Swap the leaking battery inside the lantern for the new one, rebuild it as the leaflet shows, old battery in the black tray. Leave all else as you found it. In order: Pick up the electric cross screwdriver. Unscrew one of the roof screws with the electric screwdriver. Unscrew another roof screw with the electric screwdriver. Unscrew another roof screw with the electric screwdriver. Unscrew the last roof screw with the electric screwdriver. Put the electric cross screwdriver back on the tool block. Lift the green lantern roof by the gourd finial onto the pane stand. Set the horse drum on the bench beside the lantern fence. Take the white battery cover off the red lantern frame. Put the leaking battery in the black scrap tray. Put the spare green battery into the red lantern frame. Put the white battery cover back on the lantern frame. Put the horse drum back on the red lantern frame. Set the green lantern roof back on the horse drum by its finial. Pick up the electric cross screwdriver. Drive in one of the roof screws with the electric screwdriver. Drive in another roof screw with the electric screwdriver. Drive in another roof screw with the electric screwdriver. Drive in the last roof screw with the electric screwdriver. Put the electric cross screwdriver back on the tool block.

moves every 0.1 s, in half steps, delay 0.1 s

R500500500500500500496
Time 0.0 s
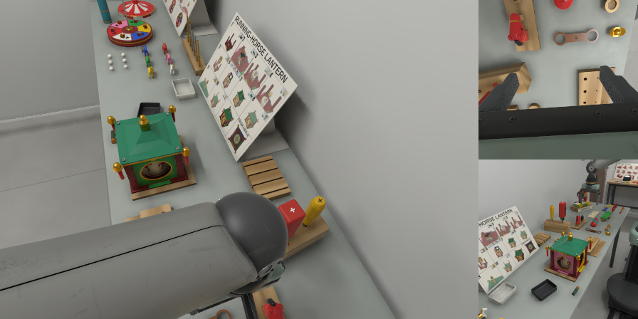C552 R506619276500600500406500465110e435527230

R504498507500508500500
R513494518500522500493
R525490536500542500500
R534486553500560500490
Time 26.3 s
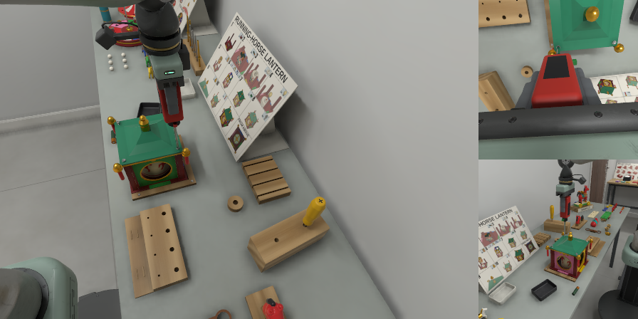C552 R471601364500600501465499594042e407529302

hold
hold
hold
R500512500
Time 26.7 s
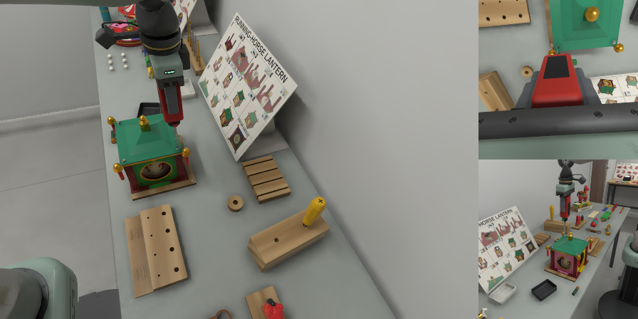C552 R471601364500600501465499594042e407529302

hold
hold
hold
hold
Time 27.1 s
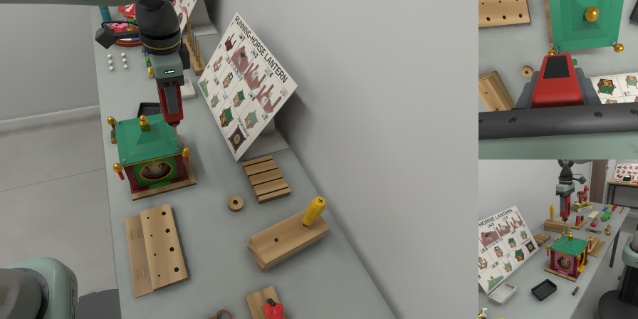C552 R471601364500600501465499594042e407529302

hold
hold
hold
hold
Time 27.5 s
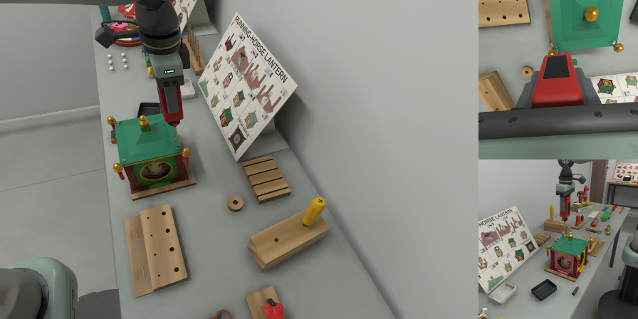C552 R471601364500600501465499594042e407529302

hold
hold
hold
hold
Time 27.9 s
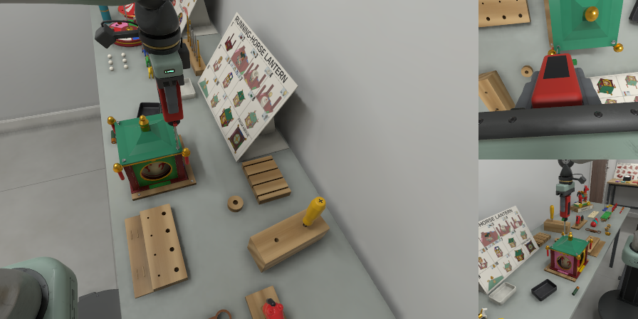C552 R471601365500600501465499594042e407529302

hold
hold
hold
R500510500
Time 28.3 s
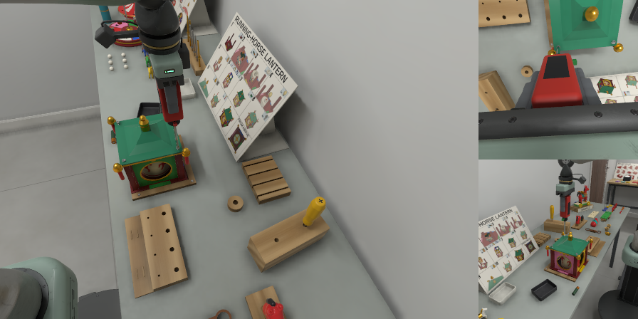C552 R471601365500600501465499594042e407529302

R500504500
R502502499
R499498498
R495494497
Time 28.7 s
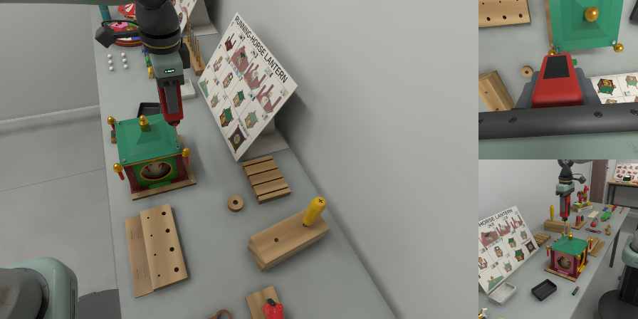C552 R471601365500600500465500594042e407529302

R492490496
R488486495
R484484493
R477480491
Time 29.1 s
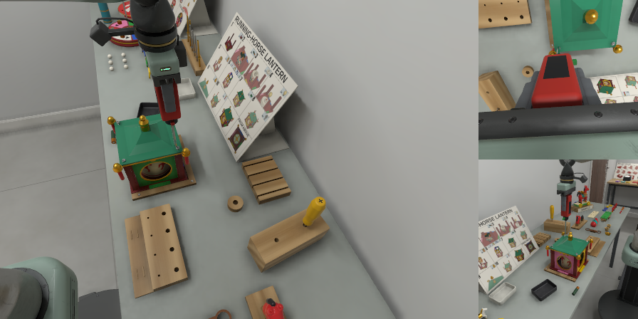C552 R470599364500600500465500594042e407528300

R464476486
R439476478
R417480470
R408488465
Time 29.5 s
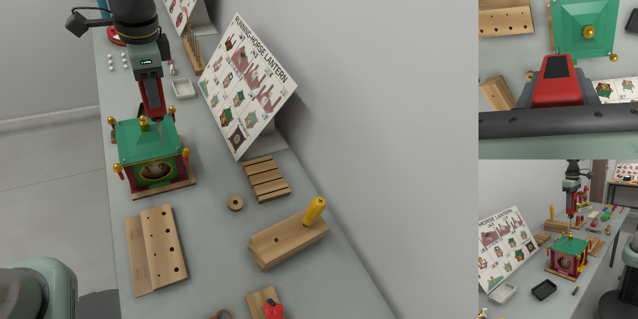C552 R461595361500600500465500594042e404526291

R413496466
R433498476
R455498483
R478500492
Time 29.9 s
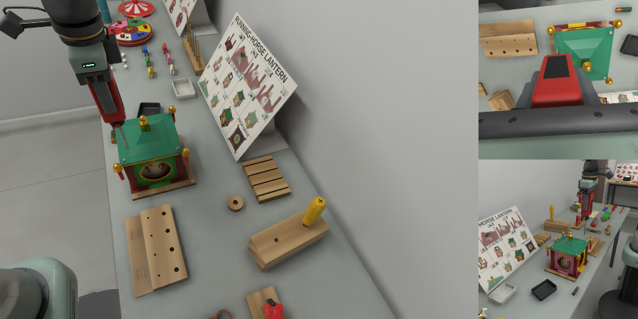C552 R443593354501600500465500594042e401524274

hold
hold
hold
hold
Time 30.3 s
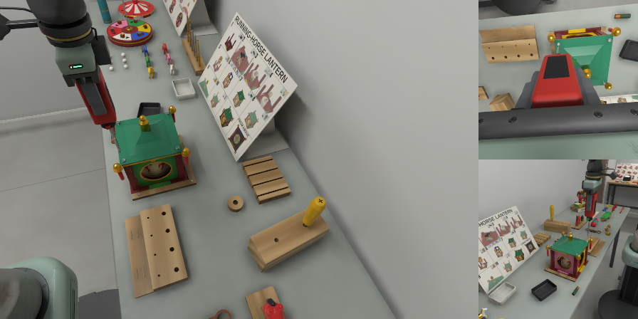C552 R440593353500600500465500594042e401524272

R500510500
R500524500
R500534500
R500536500
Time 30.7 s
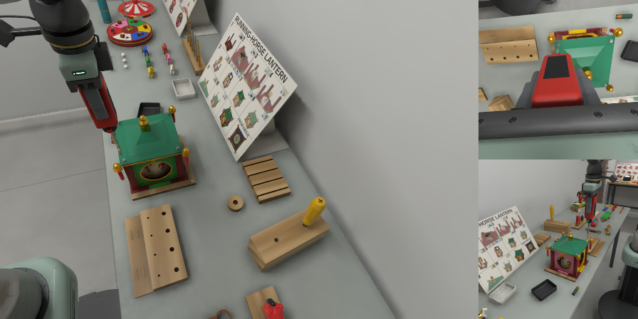C552 R440597353500600500465500594042e401524272

R500530500
R499520498
R499514498
hold
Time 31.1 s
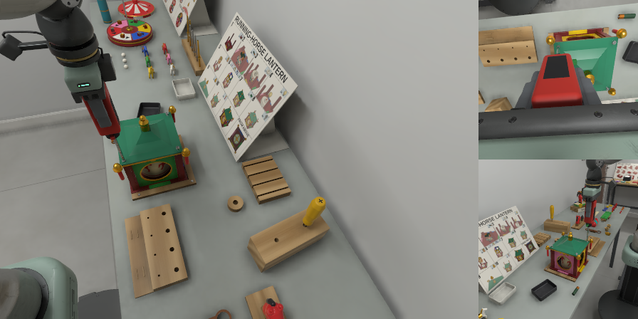C552 R440601353500600501465499594042e401524273

hold
hold
R500514500
hold
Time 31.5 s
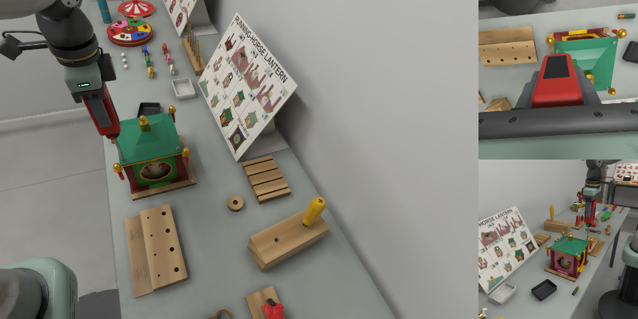C552 R440601353500600501465500594042e401524273

R500514500
hold
hold
R500514500
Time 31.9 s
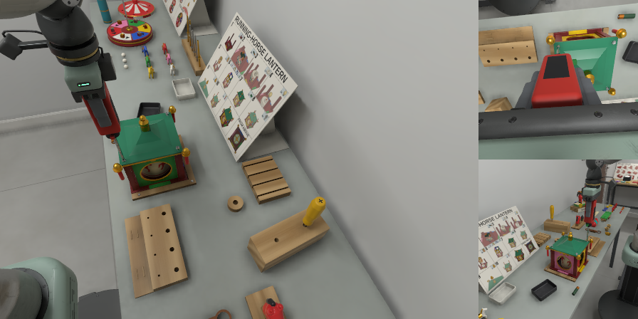C552 R440601353500600501465500594042e401524273

hold
hold
R499514498
hold
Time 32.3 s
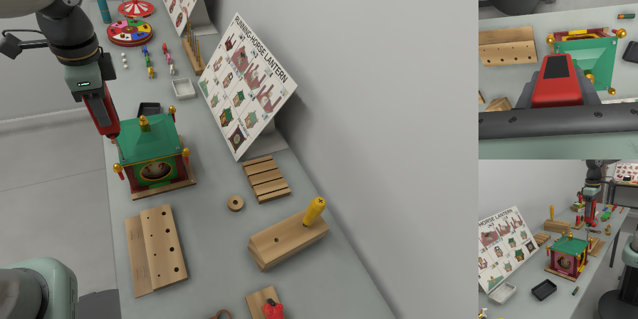C552 R440601353500600501465500594042e401524273

R500514500
hold
hold
hold
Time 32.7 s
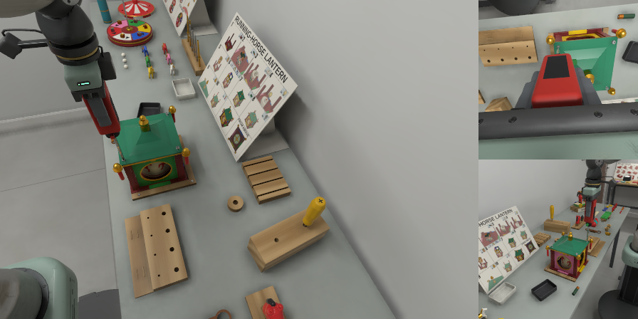C552 R440601353500600501465500594042e401524273

R500514500
hold
hold
hold
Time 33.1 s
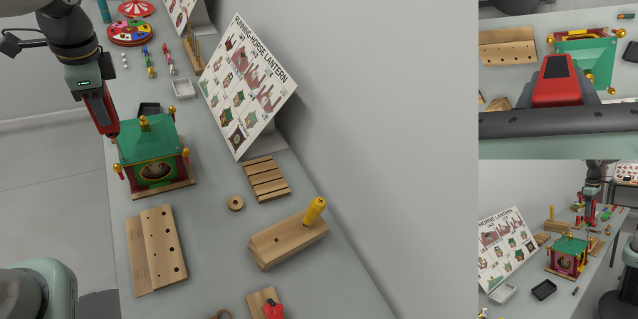C552 R440600353500600501465499594042e401524273

hold
hold
hold
hold
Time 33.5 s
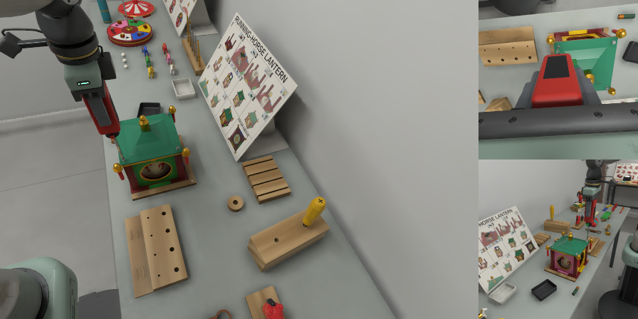C552 R440601353500600500465500594042e401524273

hold
hold
R499508498
R499504498
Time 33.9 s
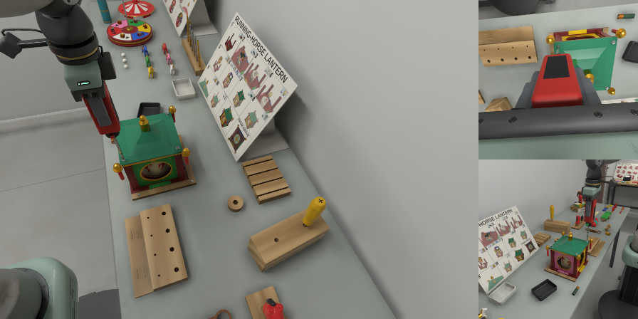C552 R440601353500600501465499594042e401524273

R500500500
R498496501
R498492504
R496490508
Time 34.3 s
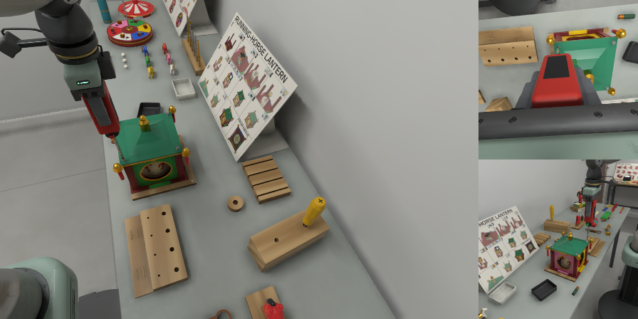C552 R440600353500600500465500594042e401524273

R495488512
R496482511
R504474505
R515472496
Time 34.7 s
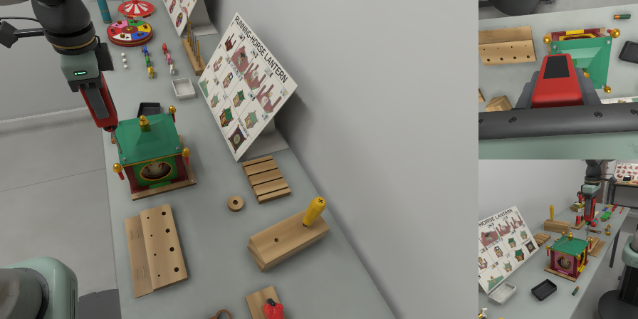C552 R440597355500600500465500594042e401524274

R532482486500498500500
R552498477
R574510467500498500500
R594516457500496500500
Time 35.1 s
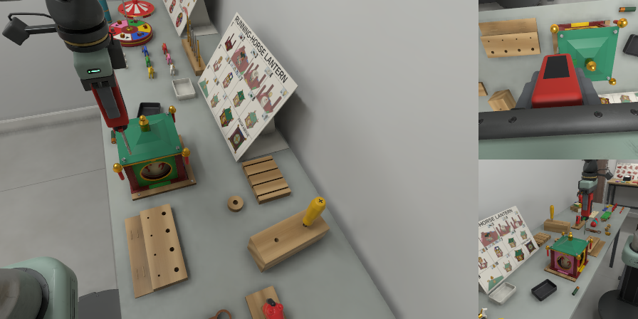C552 R448595352500600500464500593042e402524275

R606520452500496500500
R611520451500496500500
R612520450499496498500
R612520450499496498500
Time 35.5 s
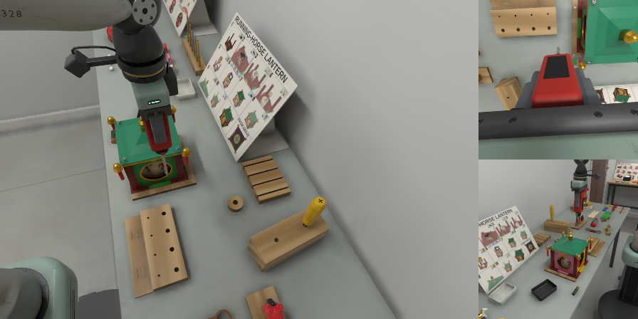C552 R472599341499600500461499592042e404525281

R612520450500494500500
R612520450
R612520450500496497500
R612520450500496497500
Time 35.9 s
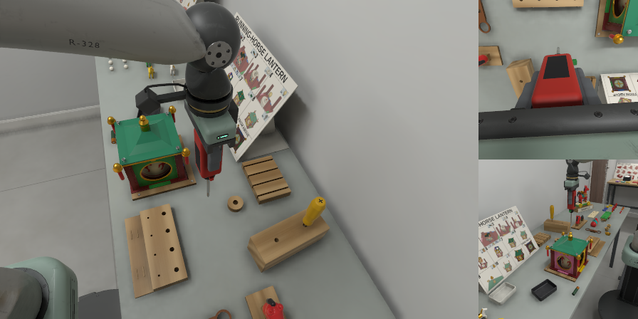C552 R497604330499600500458499591042e412528296

R612520450499496498500
R611520451499496498500
R603518455500494500500
R593516458
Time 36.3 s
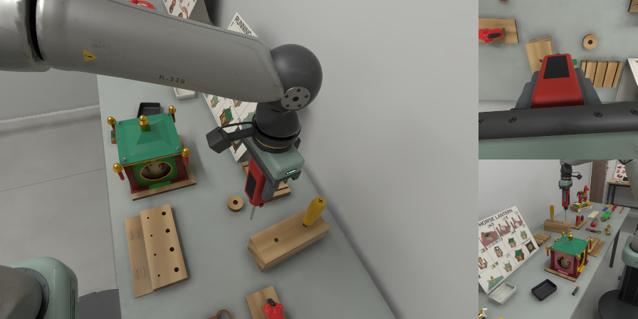C552 R521609319499600500455500589042e430536308

R569512470502498499500
R544508481
R519502492
R506500498
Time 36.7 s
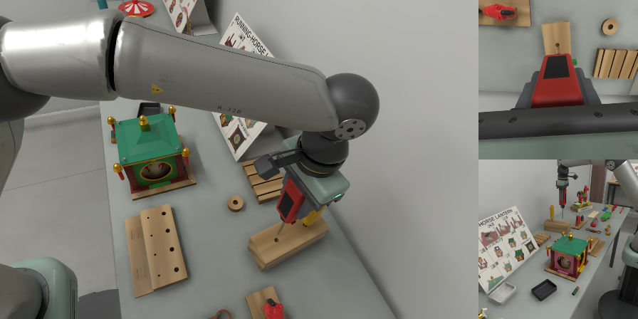C552 R535611313500600500453499588042e444544309

hold
hold
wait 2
R498498501
hold
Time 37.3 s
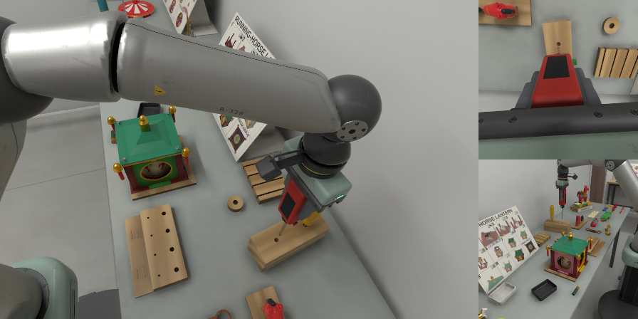C552 R535611313500600500453500588042e445545309

hold
hold
R498516501
R497534503
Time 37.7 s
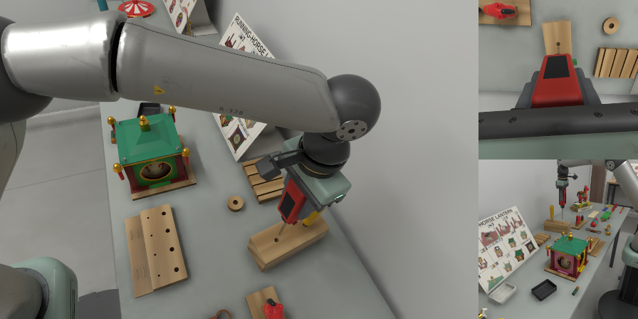C552 R535612313500600500453500588042e445545309

R497548503
R499552498
R500562500
R498568501500498500500
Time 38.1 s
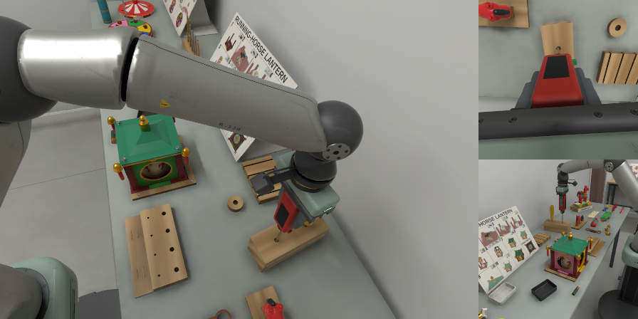C552 R534623313500600500453500588042e445546311

R500558500
R500538500
R499518498
hold
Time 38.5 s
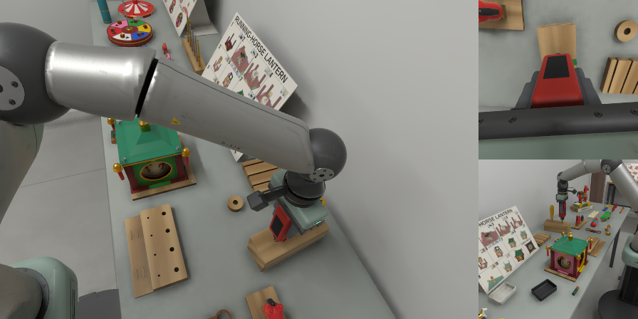C552 R534635313500600500452500588042e448548313

R500498500
hold
hold
hold
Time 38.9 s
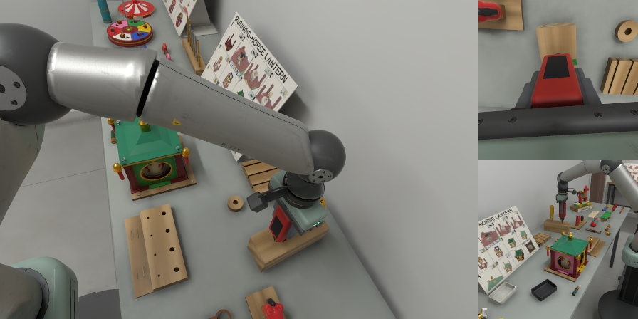C552 R534635313500600500452500588042e448549313

hold
hold
hold
R500500500500500500524
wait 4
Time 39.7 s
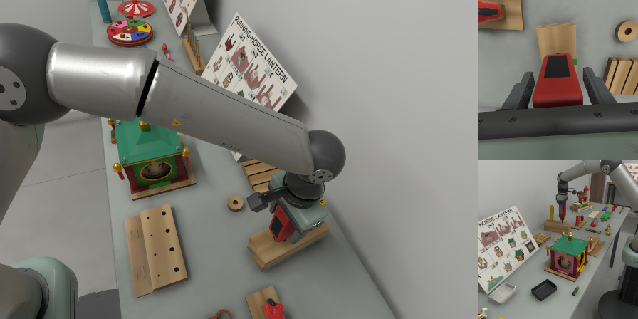C552 R534635313500600500452500588066e448549313

hold
R499480498
R499454498
R500424500
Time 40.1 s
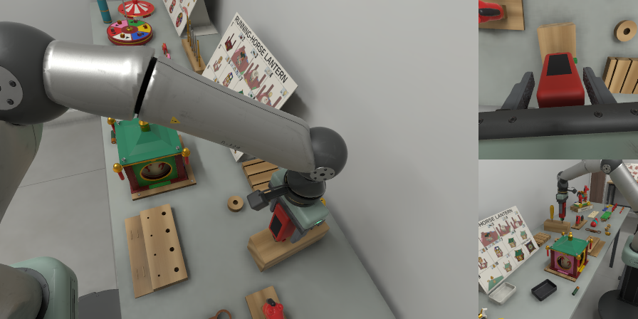C552 R534632313500600500452500588066e447548312

R501404502
R498392501
R491394505
R467418520500502500500e466480497
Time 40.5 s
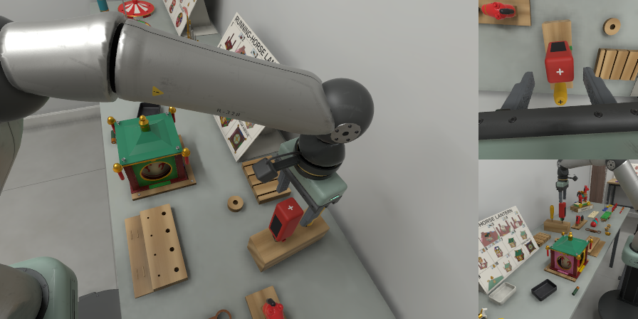C552 R534610313500600500452500588066e444544309

R441448539500504500496e446472504
R419482556
R408506562501504502497
R401518565501506502500
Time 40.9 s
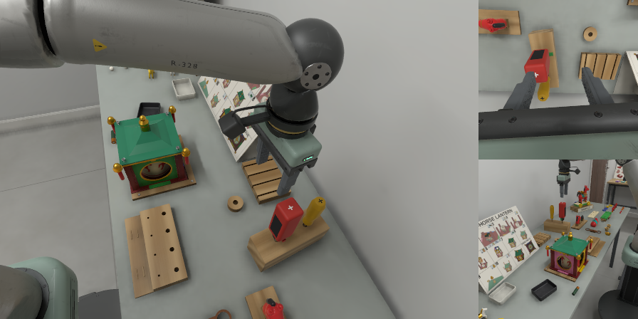C552 R520601323501600500454500589059e433538308

R399518567
R396518569498504501500
R397518571498504501495
R397518571500504500500
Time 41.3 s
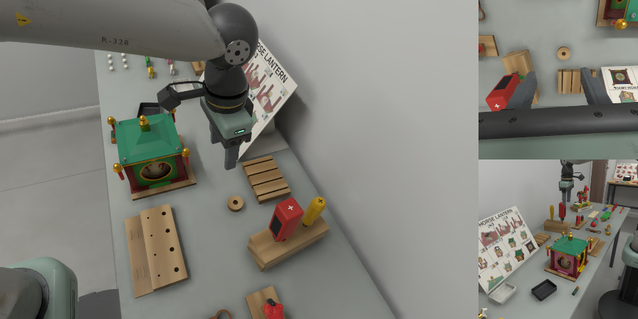C552 R497605337500600500458500591054e417531304

R398518568500504500500
R398518568501504502500
R396518569501504502495
R398518568500506500500
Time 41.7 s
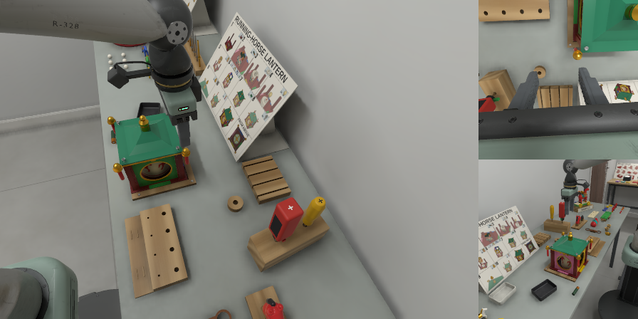C552 R475610353500600500461500592049e407528298

R398518568
R404518563500504503500
R414514557501504502497
R437512543
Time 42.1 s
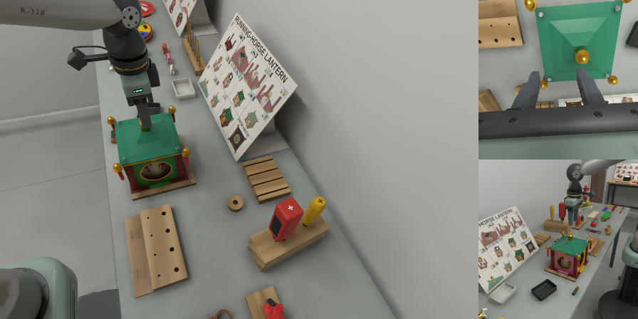C552 R453613367500600500464500593046e402527298

R459508526500502500500
R480504514
hold
hold
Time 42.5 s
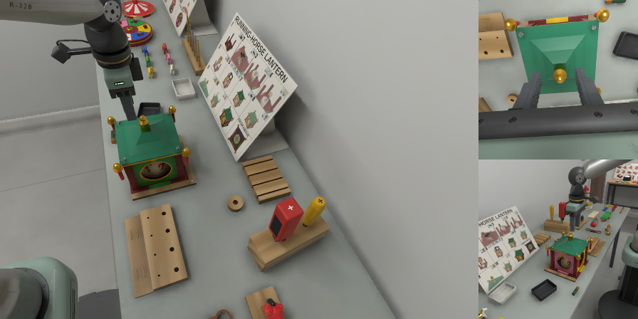C552 R445615372500600500465500594046e400528299

hold
hold
R516512507
R530526511
R525546511
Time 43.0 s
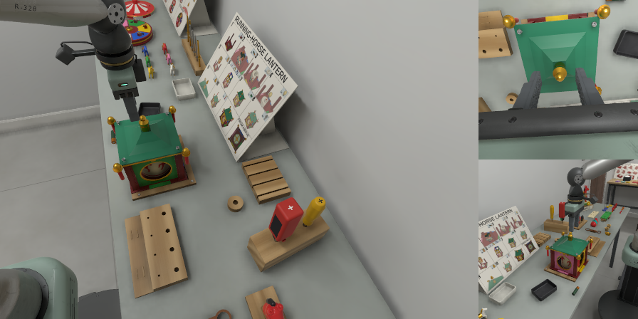C552 R448617373500600500465500594046e400528301

R513558502
R504556502
R503546500
R500526500
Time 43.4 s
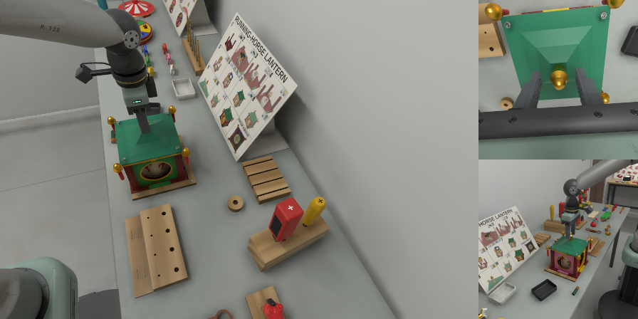C552 R450628374500600500465500594046e401531308

hold
hold
R498500501500500500460
R500500500500500500460
